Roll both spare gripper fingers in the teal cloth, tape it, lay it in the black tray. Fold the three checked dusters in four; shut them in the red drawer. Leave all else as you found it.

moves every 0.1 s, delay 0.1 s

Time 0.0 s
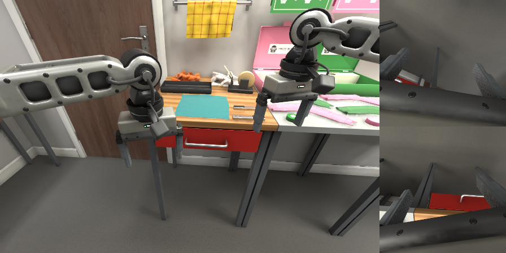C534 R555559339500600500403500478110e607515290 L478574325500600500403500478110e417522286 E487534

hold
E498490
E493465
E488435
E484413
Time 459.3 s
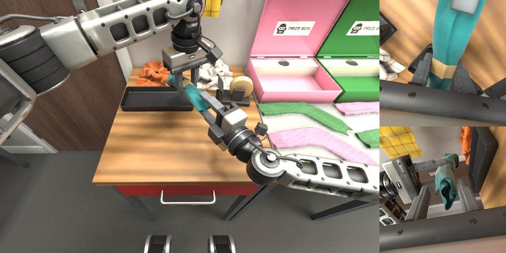C552 R507577333447500585500600500046e606569268 L496581350500600500415500447036e437534308 E500552

R507500491 L487500513500497500500
R507500492 L488501512500493500500
R507499494 L489502510500489500500
R507498496 L490503509500487500500
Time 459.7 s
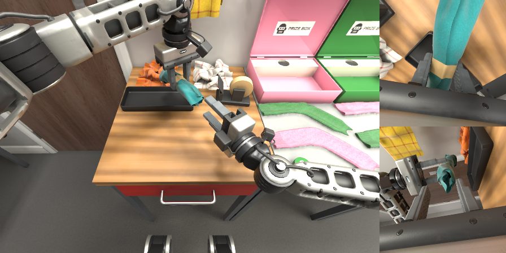C552 R510577329447500585500600500046e609568264 L491581355500600500419500441036e436533308 E500552

R508499498 L489503509500487500500
R507499498 L489503509500487500500
R507499497 L489503509500487500500
R507499497 L490503508500487500500
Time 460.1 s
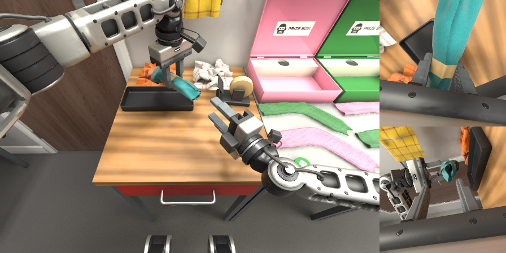C552 R514577327447500585500600500046e612566262 L486583359500600500432500426036e435533308 E500552

R508499497 L490503508501487500500
R508499497 L489504508501488500500
R507498497 L489505508500488500500
R506498498 L491505506500487500500
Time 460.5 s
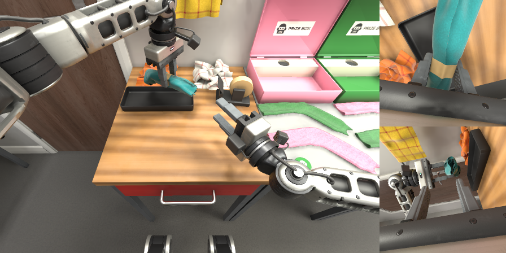C552 R517576326447500585500600500046e614564259 L481584363500600501447501415036e434534308 E500552

R506499499 L492506505500487500500
R507500499 L491508504500487500500
R507499499 L491508504500487500500
R506499499 L491508504500487500500
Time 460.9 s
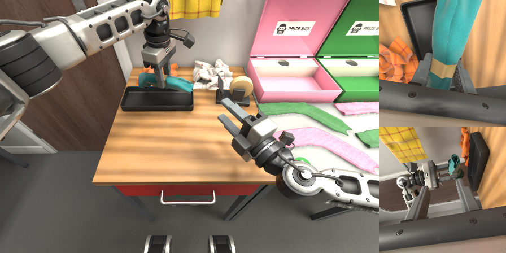C552 R520576325447500585500600500046e617561257 L477588365500600500467500405036e433536308 E500552

R506499499 L491508504500487500500
R506498499 L491508504500487500500
R507498499 L490508504500487500500
R506499499 L491508504500488500500
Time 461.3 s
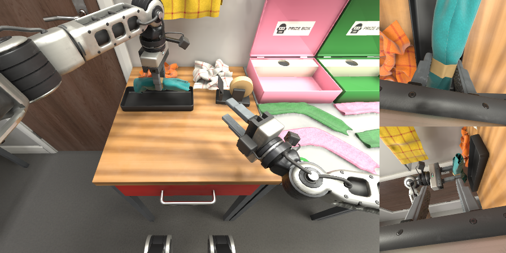C552 R522575325447500585500600500046e618559255 L474591367500600500484500401036e433537307 E500552

R505499499 L492507503500489500500
R504499500 L495504502500493500500
L498501501500497500500
hold
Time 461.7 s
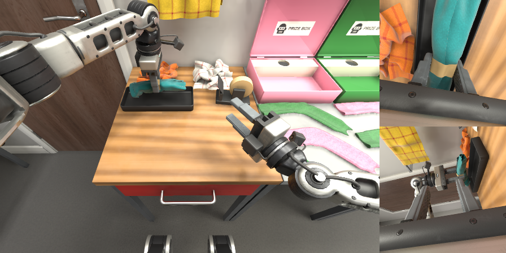C552 R525575325447500585500600500046e620557254 L470594368500600500500500400036e432538307 E500552

hold
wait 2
L501498500
hold
hold
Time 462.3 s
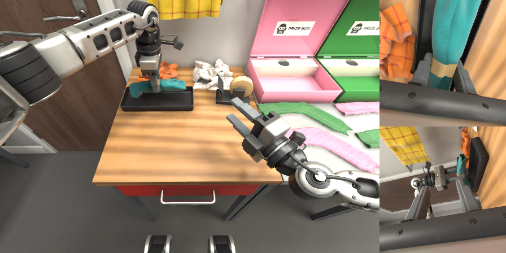C552 R525575325447500585500600500046e620557254 L470594368500600500500500400036e432538307 E500552

hold
L499505500
L499511500
L498513500500500501500
L498513501
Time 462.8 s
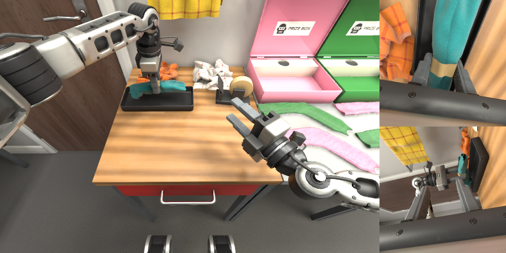C552 R525575325447500585500600500046e620557254 L470596369500600500500500400036e432539307 E500552

L498513501
L498512500
L499512500
L500512500
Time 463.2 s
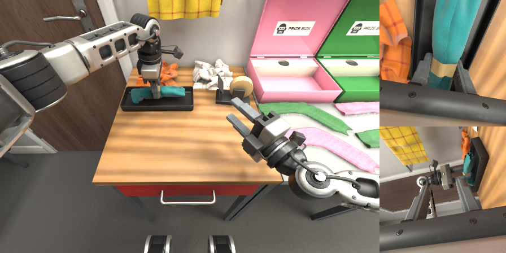C552 R525575325447500585500600500046e620557254 L469602369499600500500500400036e433542307 E500552

L500512500
L500511500
L500507500
hold
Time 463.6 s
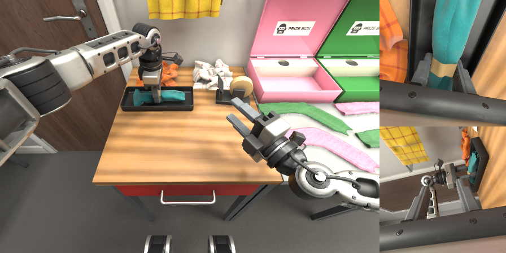C552 R525575325447500585500600500046e620557254 L469607369499600500500500400036e434544306 E500552

L500500500
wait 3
L500500500
L500501500
L500502500
L500502500
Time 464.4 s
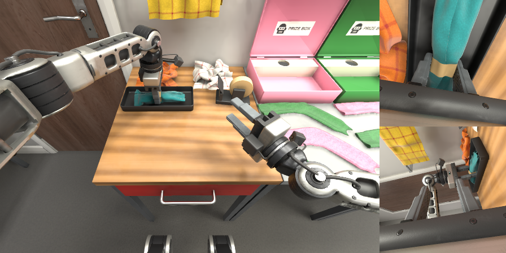C552 R525575325447500585500600500046e620557254 L469608369499600500500500400036e434544306 E500552

L500502500
L500503500
L501503500
L500503500
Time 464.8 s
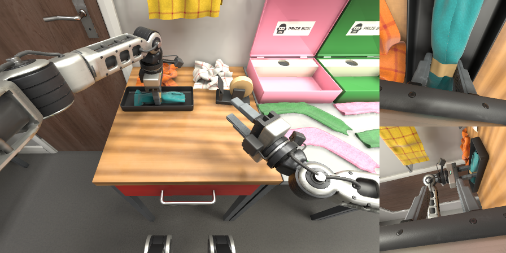C552 R525575325447500585500600500046e620557254 L469609369499600500500500400036e435545306 E500552

L500504500500500499500
L500504500
L500500500500500500500
hold
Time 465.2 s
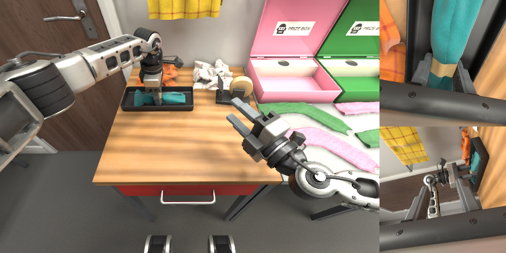C552 R525575325447500585500600500046e620557254 L470609369500600500500500400036e435545306 E500552

hold
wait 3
L499500500500500500522
hold
hold
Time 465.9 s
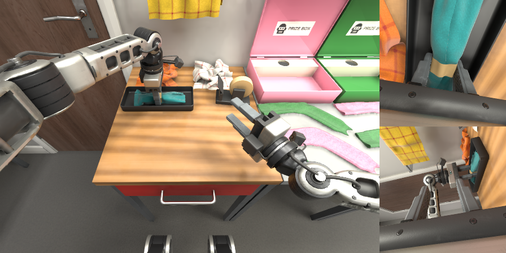C552 R525575325447500585500600500046e620557254 L469609369500600500500500400044e435545306 E500552

hold
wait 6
L500501501
hold
hold
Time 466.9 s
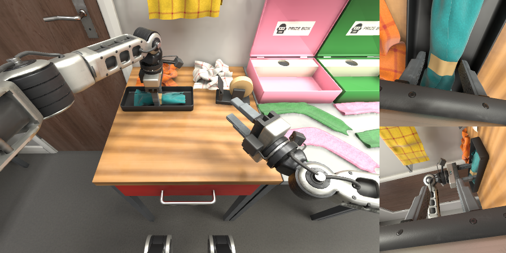C552 R525575325447500585500600500046e620557254 L469609369500600500500500400058e435545306 E500552

hold
L499490500
L499479499
L499474499
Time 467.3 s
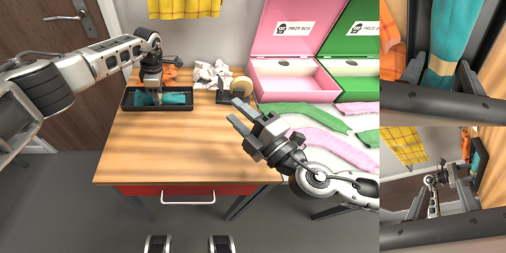C552 R525575325447500585500600500046e620557254 L469608369500600500500500400058e435544306 E500552

L498476499500499499500
L494478499501495499500
L490480499503491499500
L487481499504489499500
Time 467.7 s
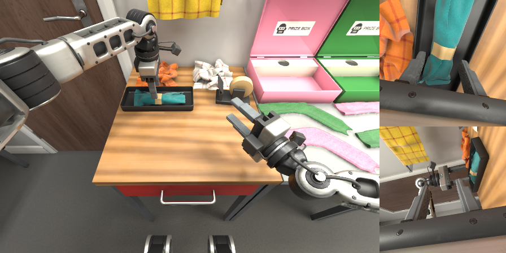C552 R525575325447500585500600500046e620557254 L468597369501600501503501400058e430540306 E500552

L486481498505488499500
L486481498505488499500
L486481498504488499500
L487482499504489500500
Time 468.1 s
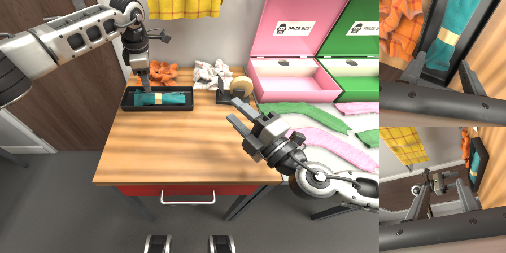C552 R525575325447500585500600500046e620557254 L461588368501600509523509403058e418537304 E500552

L488483499504490500500
L492490499502493499500
hold
L500500500500500500500
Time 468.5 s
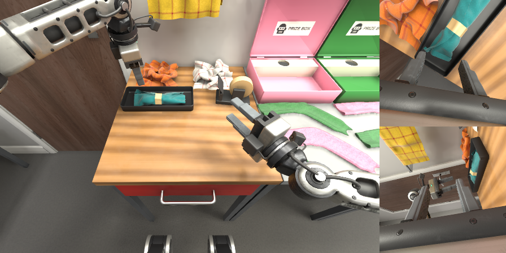C552 R525575325447500585500600500046e620557254 L457582367500599514535513407058e414535302 E500552

hold
hold
hold
B501500500
B503500500
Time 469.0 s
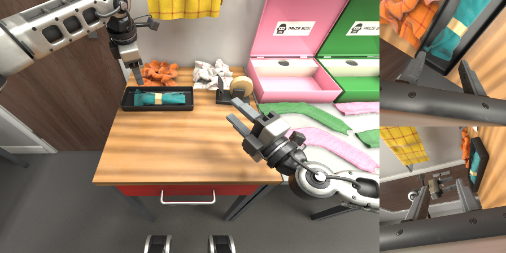C552 R525575325447500585500600500046e620557254 L457582367500599514535513407058e414535302 E500552

B506500500
B509500500
B512500500
B513500500
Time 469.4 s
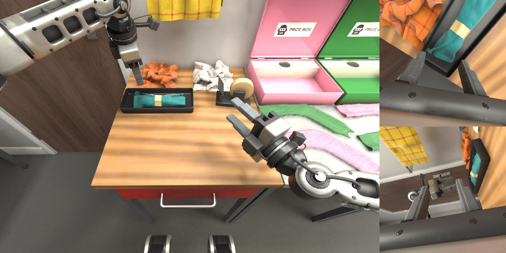C552 R525575325447500585500600500046e620557253 L457582367500599514535513407058e414535302 E500552

B514500500
B514500500
B513500500
B511500500
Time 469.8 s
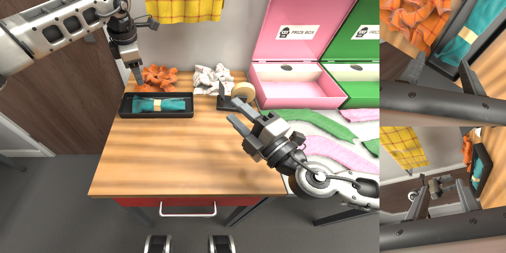C552 R525575325447500585500600500046e620557254 L457582367500599514535513407058e414535302 E500552

B509500500
B506500500
hold
hold
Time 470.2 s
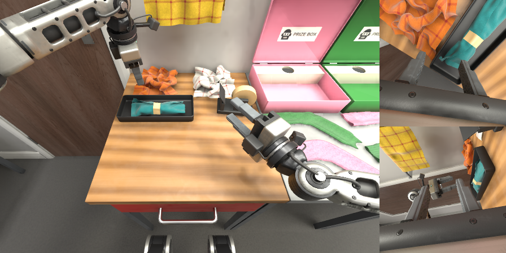C552 R525575325447500585500600500046e620557254 L457582367500599514535513407058e414535302 E500552

hold
hold
hold
hold
R497499500501498500500
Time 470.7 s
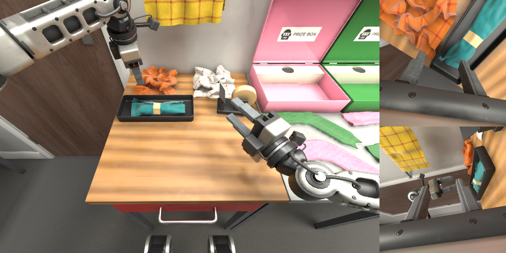C552 R525575325447500585500600500046e620557254 L457582367500599514535513407058e414535302 E500552

R490497501502495500500
R483495501504492499500
R476494501505488498500
R469493500506485497500e492503517
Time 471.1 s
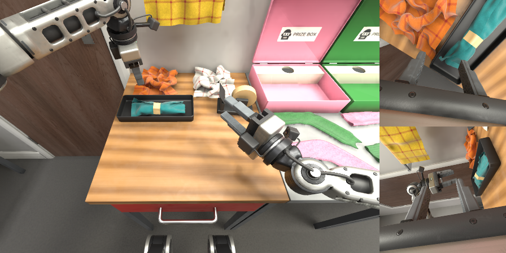C552 R518573325437497578501600505046e618559257 L457582367500599514535513407058e414535302 E500552

R464493498508482495500e490502522
R460496496509479492500e488502524
R458500495509477489500e486501527
R459504494509476486500e484499529
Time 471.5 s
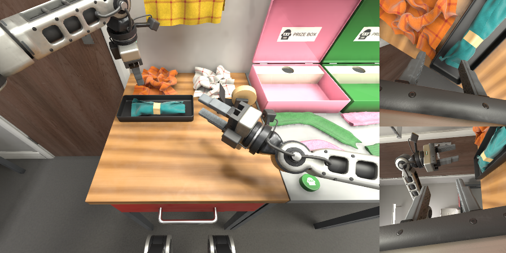C552 R503571324419495558507598517046e614560264 L457582367500599514535513407058e414535302 E500552

R462510494509477482500e482496531
R466516497509478478500e480492533
R472520502509479474500e478488534
R480523508509483471500e477485533
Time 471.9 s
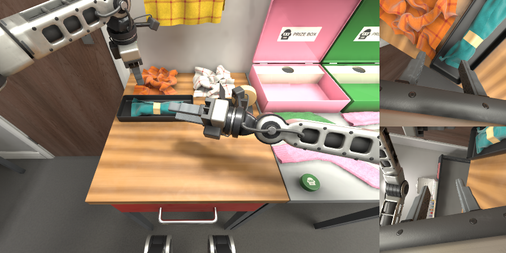C552 R486577323405520525529588539046e604557281 L457582367500599514535513407058e414535302 E500552

R489524515510487469500e477481532
R498523523510491468500e476478530
R506518530510495467500e476476527
R512511534511499468500
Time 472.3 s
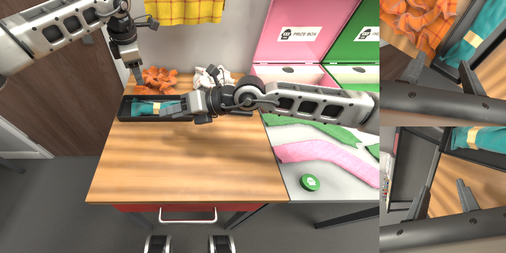C552 R484587332421559518557560556046e594548294 L457582367500599514535513407058e414535302 E500552

R516505537511502470500
R518498537511504473500
R519492535510506476500e482477513
R518488531509507480500e483483510
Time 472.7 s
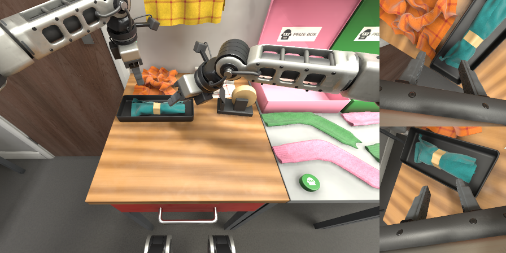C552 R490587346448580531576526560046e587539301 L457582367500599514535513407058e414535302 E500552

R516487525508506484500
R512488519507505488500
R509492513505504492500
R505496506502502496500
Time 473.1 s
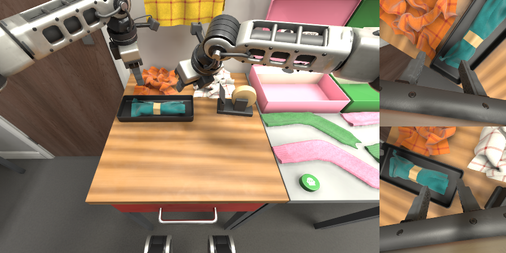C552 R497582356469585544584502555046e580533304 L457582367500599514535513407058e414535302 E500552

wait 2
R499500500
hold
R498501501500501500477 L499501500500497500465
R495505505499502499500 L496503501500490499500
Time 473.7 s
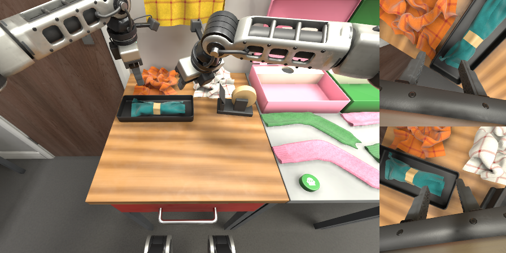C552 R497581357472585545584500554046e579531304 L457582367500599514535513407058e414535302 E500552

R493509508499503499500 L493505502500484498500
R493510509498503499500 L491506503500482497500
R493509509498503499500 L492506503500482497500
R492508509499503499500 L492506503500482497500
